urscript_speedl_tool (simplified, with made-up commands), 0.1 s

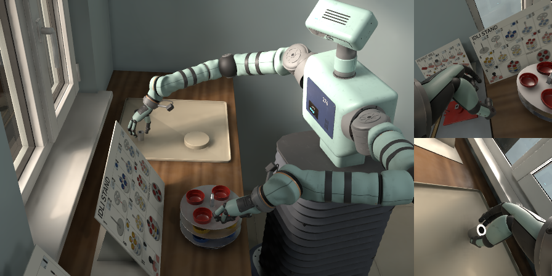R -208 1032 1464, 0 100 -1, -86 0 -51, 36, tips 12 15 105, 18 63 105, 3 64 105. L 101 837 826, -11 94 33, 96 2 27, 26, tips 13 -13 91, 13 -66 92, 6 -37 63. Base. Camera 1070, 3 58 81, 100 -5 0

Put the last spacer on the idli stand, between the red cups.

right: speedl(in_tool([0.001, 0.004, 0.011, 0.00, 0.00, 0.00]), a=5)
right: rq_move(183)
right: set_thumb([0.000, -0.037, 0.000])
right: set_index([0.000, 0.037, 0.000])
right: set_middle([0.000, 0.046, 0.000])
left: speedl(in_tool([0.000, 0.000, 0.000, 0.00, 0.00, 0.00]), a=5)
left: rq_move(172)
left: set_thumb([0.000, 0.000, 0.000])
left: set_index([0.000, 0.000, 0.000])
left: set_middle([0.000, 0.000, 0.000])
set_base([0.000, 0.000, 0.00])
